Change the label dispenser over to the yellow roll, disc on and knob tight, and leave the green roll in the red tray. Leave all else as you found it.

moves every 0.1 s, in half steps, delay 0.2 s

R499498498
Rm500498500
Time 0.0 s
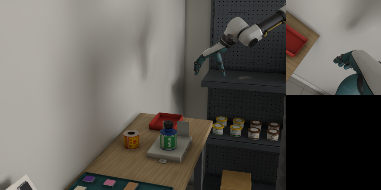C518 R570600624500600500406500535096t515488623i521606624m504606625r487607622l472604602e670524619

Ri498500500m500481499r500489501l500498501
Ri496500500m500456485r500458494l502476507
Ri495500500m502445462r502437467l506446496
Rm502460457r503450448l507439468
Ri498500500m502483469l505462455
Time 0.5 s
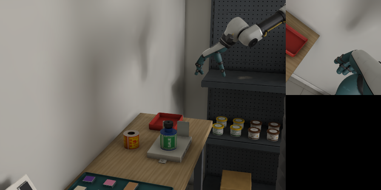C518 R570600624500600500406500535080t515488623i517606624m504560609r488562613l474576609e670524619

Rl501489465
Rm500499494l500500486
Rm500500496r500501495l501500495
Rl501501497 B499501504
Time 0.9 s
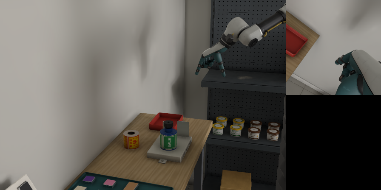C518 R570600624500600500406500535072t515488623i515605624m506543577r490539570l478538563e670524619

Rr500500498l501500498 B495503514
Rr500500499l500501499 B489505528
B484508543
R503494492 B479511555
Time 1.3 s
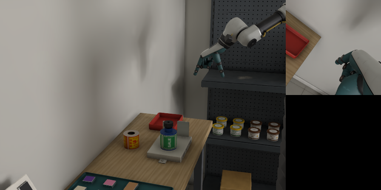C518 R567600621500600499405500532072t515488623i515605624m506544575r490540567l479538560e667524618

B476512565
B472513572
B471514577
B470514579
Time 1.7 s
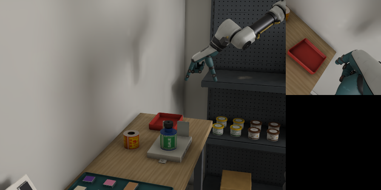C518 R554599597500600500401500514072t515488623i515606624m506544575r490540566l479539560e652524613

B471513578
B473513572
B476512566
B479510555
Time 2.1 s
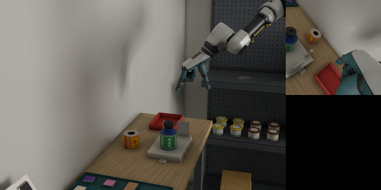C518 R542600563500600500401500490072t515488623i515606624m506544575r490540566l479539560e636524603

B484508544
B489506530
B495503515
hold
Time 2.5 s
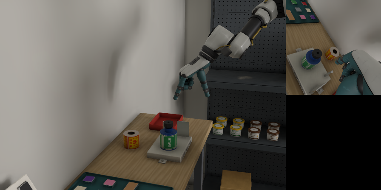C518 R540599546500600500402500479072t515488623i515606624m506544575r490540566l479539560e627524596

hold
hold
hold
hold
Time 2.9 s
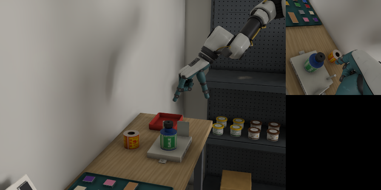C518 R539600546500600500402500479072t515488623i515606624m506544575r490540566l479539560e627524595

hold
hold
hold
hold
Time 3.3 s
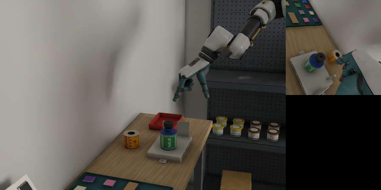C518 R540600546500600500402500479072t515488623i515606624m506544575r490540566l479539560e627524595

hold
R498494501501500502500
R494492507502502504500
R490488513502504506500
R487486521503504507500
R483482527504506509500
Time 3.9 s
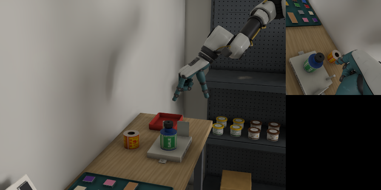C518 R539599547499600500402499479072t515488623i515606624m506544575r490540566l479539560e627525596

R481480532505508511500
R479480537505510513500
R479480539506510515500
R478482542506512515500
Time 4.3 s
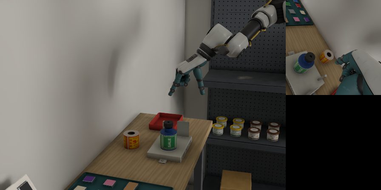C518 R535596553493600503402493483072t515488623i515606624m506544575r490540566l479539560e631533598

R479482543505512513500
R479486543505514511500e516596496
R479490539504516509500e512602486
R482496534504516509500e502598480
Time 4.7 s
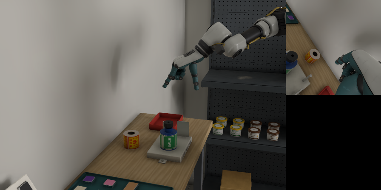C518 R531593563483598508402484492072t515488623i515606624m506544575r490540566l479539560e635549599

R481500527503516507500
R482502520502514504500
R484510509500514500500
R484512498499512498500
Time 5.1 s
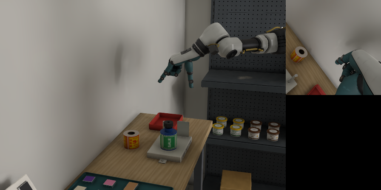C518 R527592569480597511402480501072t515488623i515606624m506544575r490540566l479539560e634569593

R484514487497512497500
R486514476496508495500
R485514465495506493500
R485512452496504491500
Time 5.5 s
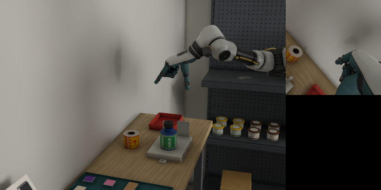C518 R524595569482598510402481509072t515488623i515606624m506544575r490540566l479539560e627585581

R485508443496502491500
R487504436495498489500
R490500435494496490500
R491496432494494490500
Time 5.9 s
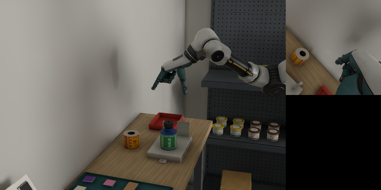C518 R521598560488599507401487511072t515488623i515606624m506544575r490540566l479539560e617596564

R493494431494494492500
R494490433496492491500
R496488439497492493500
R499486444497492493500
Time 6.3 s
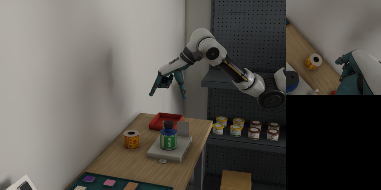C518 R519598545495600503400495507072t515488623i515606624m506544575r490540566l479539560e609599549

R501486454498494494500
R502488462498494494500
R502490473
R501492482
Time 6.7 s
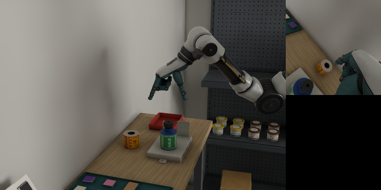C518 R519596536499600501400499503072t515488623i515606624m506544575r490540566l479539560e604599539

hold
R503496497
hold
hold
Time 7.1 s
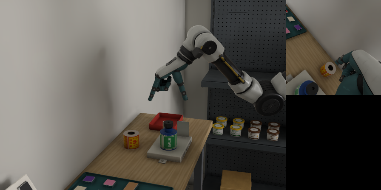C518 R519596534500600500400500502072t515488623i515606624m506544575r490540566l479539560e603599537

hold
hold
R505494496
R505492496
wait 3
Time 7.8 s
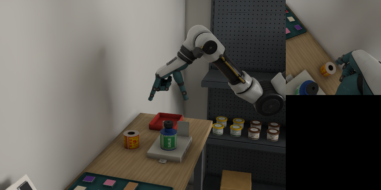C518 R519595534500600500400500502072t515488623i515606624m506544575r490540566l479539560e603599537

R504504498500504500500t500509502i500492502
R504510498500512500500t500512501i500489501
R503524497500522500500t500513501i500487501
R502530495500528500500t500511500i500489500
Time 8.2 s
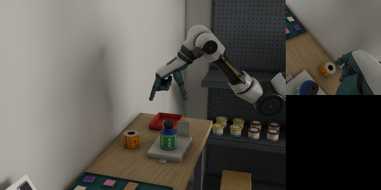C518 R519596534500600500400500505060t515495625i515598626m506544575r490540566l479539560e603599536

R504538494500534500500t500511500i500488500
R505540496500538500500t500511500i500488500
R505542496500538500500t500501500i500499500
R503542497500538500500t500510499i500491499m500500498r500500498l500500499
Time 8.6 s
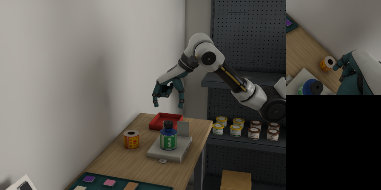C518 R519603533500600500403500526038t515509625i515582625m506544575r490540566l479539560e606603529

R503542497501538502500t500503500i500497500m500500499r500500499
R503542497503538501500
R503538497502536499500t500506500i500493500
R501534497500534500500t501518497i502481497m500500498r500500498l500501498
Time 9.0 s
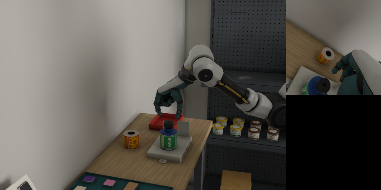C518 R519612533500600500413500549031t515514625i515578625m506544573r490540565l479539559e609606522

R502524499500526500500t500501500i500501500m500500501r500500501l500500501
R504518498500518500500l500500501
Rt499491501i498511501
Rt500496500i499504500
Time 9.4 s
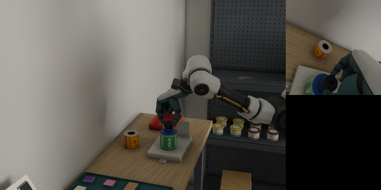C518 R519618533500600500423500564024t515519624i516574625m506544574r490540566l479539559e609606519

R502496499
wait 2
Rt500513500i500488500
hold
Rt500512500i500488500
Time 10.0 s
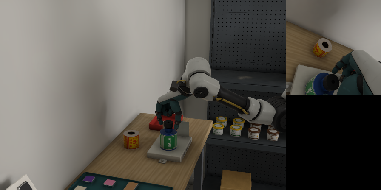C518 R519619533500600500424500565027t515518624i515576625m506544574r490540566l478539560e610606518

Rt500502500i500499500
Rt501513496i502486496m500500498r500500498l500500499
Rt503526491i505473490m500500497r500500497l501500497
Rt504535485i506465484m500500497
Ri505467485m500500497r500500497l501501497
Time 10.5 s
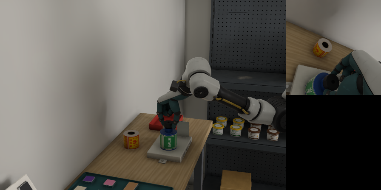C518 R519619533500600500424500565015t515526624i517567625m506544572r490540564l479539558e610606518

R501496497501492502500t504535486i504466485m500500497r500500497
R501494497500474500500m500500497r500500497l500500498
R502494499500456500500m500500497r500500497l500500498
R502496499500442500500
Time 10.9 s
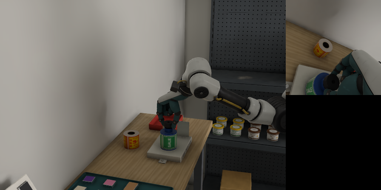C518 R519619533500600500418500557014t516526624i515567625m506544568r490540561l479540555e610607520

R501496497501430502500m500500497r500501497l500501498
R500496496498416501500t498535485m500500497l500501498
R500496496498402501500
R502496495498388501500t494534486m500501498r499501499l500501498
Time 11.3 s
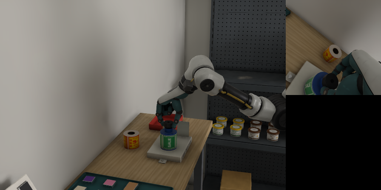C518 R519619534500600501402500521014t523527624i515567625m506544565r491541558l479541553e613608531

R502496495498382501500
R503496497500378500500i506465484r499501499
R501494497498394501500
R504494498498422501500
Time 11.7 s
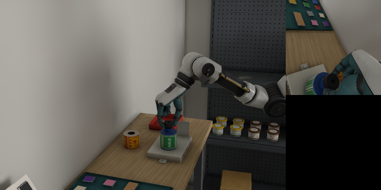C518 R519619533500600501414501449014t516527624i515568625m506545563r490542557l478542551e612601549

R503494497497456499500
hold
Rt506534486m500500499r500501499
hold
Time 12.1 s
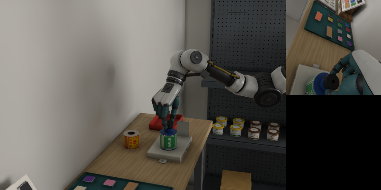C518 R519619533500600500439500421014t512527624i518567625m506545563r490542556l478542551e607596552

R502496499
Rt506527491i502473489
R504494498500496500500t502509498i500490498
R503494497t500499500i500501500
R503496497502510499500t500497500i500503500
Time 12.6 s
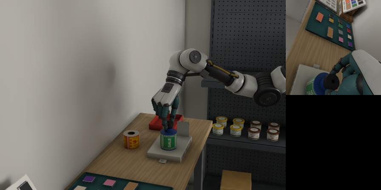C518 R519619533500600499440500420016t512526624i518568626m506545562r490543556l478542551e607596552

R503496497502534499500t499496500i500505500
R504496498500568500500t501487500i499513500m500499505r500498504l501498502
R504498498500592500500t503487500i498509500m500499506r500499503l501498505
R504498498501598502500t503493500i498504500m500500506r500498507l500499504
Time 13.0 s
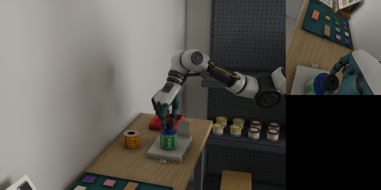C518 R519618533501600500425500434025t512520624i518575626m506544563r490542556l478541551e610599551

R503496497501590502500t501500500m500500506r500499504l500499503
R501496497503560501500t501502500m500500506l500500503
Rr500500502l500500503
Ri499500499m500500502r500500502
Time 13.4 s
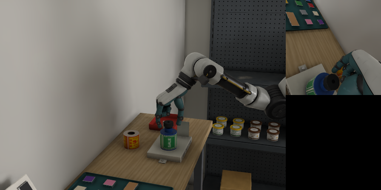C518 R519618533499600499401499485033t515513624i516579626m506544572r490540562l478539556e614606541

R503498501500500500500r500500502l501500502
Rr500500502
hold
R509494501
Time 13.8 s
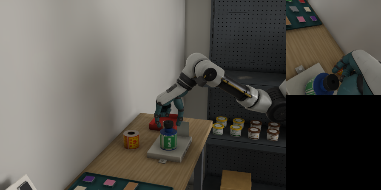C518 R519619533500600500401500488033t515514624i515579625m506544574r490540565l479539559e614606540

R523496508
R531496502500502500500
R531498481500506500500
R532496467500508500500
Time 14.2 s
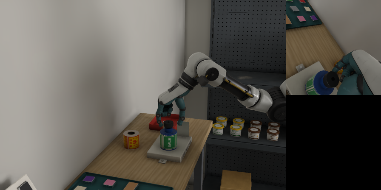C518 R522618534500600500401500488034t515514624i515581625m506544574r490540566l479539559e617607543

R543498469499510498500
R551496492501510497500i502490501
R550496522501512497500i501487501
R529498544502512499500i499486500
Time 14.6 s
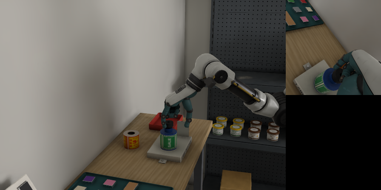C518 R528618529500600499400500494037t515514624i516587625m506544574r490540566l479539559e621611539

R495500552502512499500i497490499
R463500535500512500500i497498499
R448500506499512498500i498504500
R455500475499512498500i498509501
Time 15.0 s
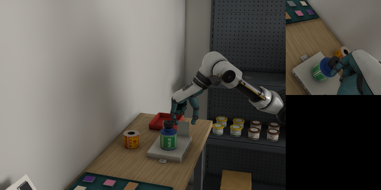C518 R530618537499600500400499501027t515514624i516567624m506544574r490540566l479539559e623609546

R469500450502512499500i499512501
R494498438500510500500i500512501
R520498440500508500500i501503500
R544498466499510498500i502496500
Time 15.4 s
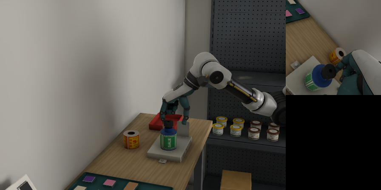C518 R524618532500600500400500509036t515514624i512586625m506544574r490540566l479539559e617610534

R556498499500510500500i502492500
R544498527500510500500i501490500
R518498549502512499500i499489500
R487500551501514497500i496494500
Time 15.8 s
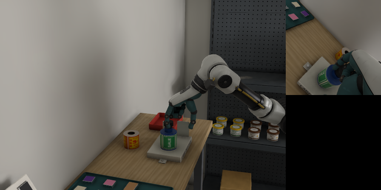C518 R532617529499600499401499515032t515514624i518577625m506544574r490540566l479539559e622613531

R460502534501514497500i498503500
R449502502499512498500i497509501
R451502471499512498500i498513501
R472500449500510500500i499513501
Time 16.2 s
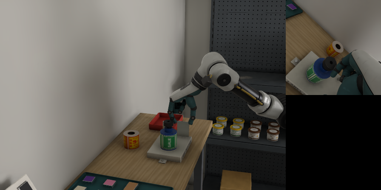C518 R527618536500600500403500524029t515514624i514572625m506544574r490540566l479539559e619610535

R498498438500510500500i501507500
R527498450500510500500i502499500
R547496472500510500500i502494501
R551496503500510500500i501491501
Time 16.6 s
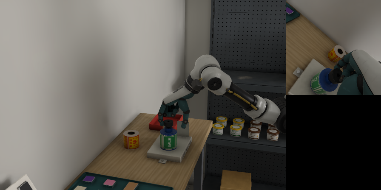C518 R525618526499600500405500531038t515514624i515590625m506544574r490540566l479539559e617611523

R540498533501510497500i499488500
R513498553501512497500i498487500
R483500553501514497500
R458502528499514498500i497505500
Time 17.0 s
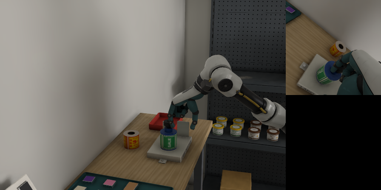C518 R532617531499600500407499536027t515514624i517569625m506544574r490540566l479539559e621613526

R446502496499512498500i496511500
R454502467500512500500i497516501
R472500442500510500500i499515501
R500500437500510500500i500505500
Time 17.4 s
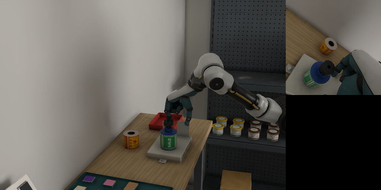C518 R525617534500600500410500544032t515514624i513579625m506544574r490540566l479539559e615610525

R529498451500510500500
R548496480500510500500i502493500
R553496513499510498500i502489501
R538496539501512497500i499487500
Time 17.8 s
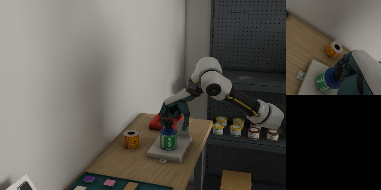C518 R526617524499600500413499549038t515514624i516591625m506544574r490540566l479539559e617611514

R508498555501514497500i496491500
R475502545501514497500
R450502521499512498500i498506500
R444500501500510500500i499508500
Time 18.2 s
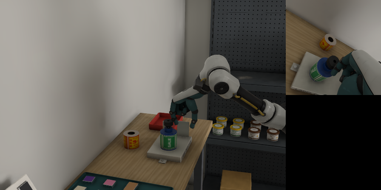C518 R530617532500600500417500555028t515514624i515571625m506544574r490540566l479539559e617611521

R446496494i500506500
R464494496
R483494501
Ri501500500
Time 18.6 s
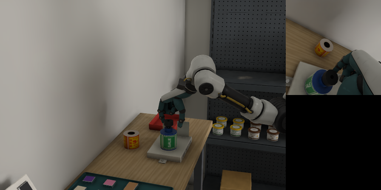C518 R520617533500600500419500559033t515514624i514580625m506544574r490540566l479539559e610607520

Ri501499500
hold
R501496497t500506500i500494500
Rt500512500i500488500
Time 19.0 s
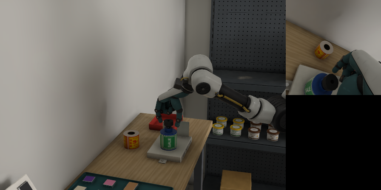C518 R519617533500600500419500559033t515514624i515580625m506544574r490540566l479539559e610607520

Rt500512500i500488500
Rt500510500i500489500
Rt500501500i500498500
Rt500506498i501493498m500500498r500500499l500500499
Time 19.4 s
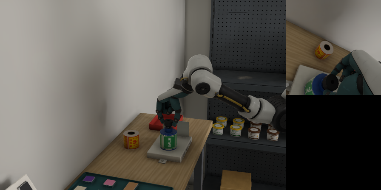C518 R519617533500600500419500559017t515524625i515569626m506544574r490540566l479539559e610606520

Rt501513496i502487496m500500497r500500497l500500497
Rt501515496i502485496m500500497
R503496497500496500500t501517496i502484496m500500497r500500497
R503496497500480500500m500500497r500500497l501501498
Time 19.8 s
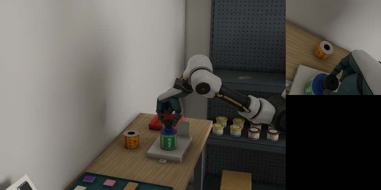C518 R519617533500600500419500559016t515525624i515568625m506544571r490540563l479540557e610606520

R502494499500460500500t501516496m500500497l501501498
R502494499500432500500i503483495m500500497r500500497l501501498
R503494501500412500500m500500497l500500498
R502494499500400500500m500500497r500501497l500500498
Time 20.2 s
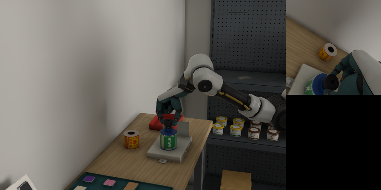C518 R519617533500600500407500538015t515526624i515568625m507544568r490540560l479541554e611607526

R504492498500398500500
R503492497498398501500m500501497l500501498
R503492497498396501500
R502492499498396501500t502516496r500501499
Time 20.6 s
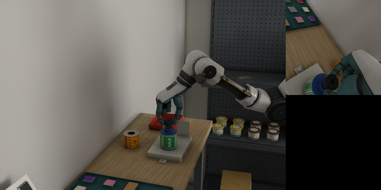C518 R519616533500600501404501473015t515526624i516568625m507544564r490541557l479541552e612604544

R502490499498402501500
R502492499498434501500
R502494499498470501500r499501499
hold
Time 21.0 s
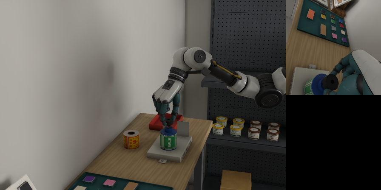C518 R519616533500600500438500422016t515526624i516568625m507545563r490542556l478541551e607595552

R504496498500500500500
hold
R504490498500504500500
R502478499500510500500
